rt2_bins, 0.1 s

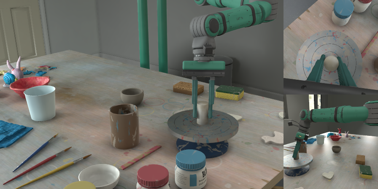R 654 -533 113, 26 -23 -94, -67 -74 0, 35. Camera 1466 -1238 581, -81 48 -35, 52 85 -4

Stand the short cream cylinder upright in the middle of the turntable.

0 128 128 128 128 128 128 125
